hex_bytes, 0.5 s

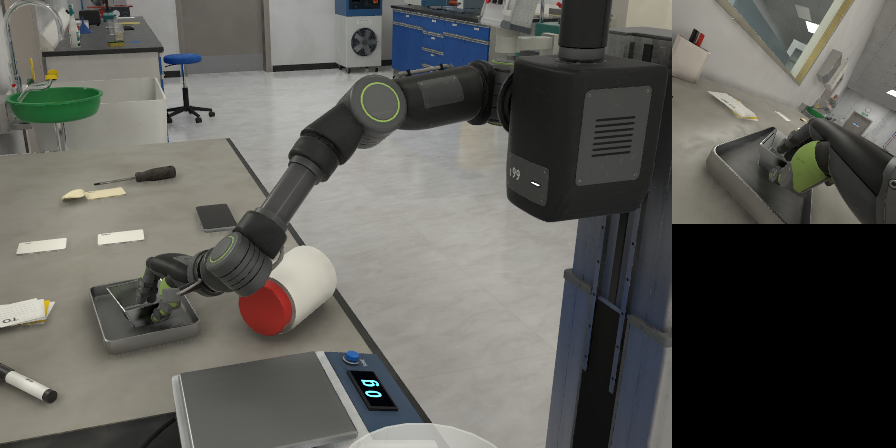R -282 491 956, -44 88 19, -54 -43 72, 23, tips 16 31 113, 25 70 114, 7 70 114, -12 46 59, -26 44 55. Camera 533, 0 35 94, 100 1 0

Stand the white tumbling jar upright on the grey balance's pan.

7EB8BD3C47D77DF709B6780080080080E7FD7FF80080080080180382A7FF7FB818
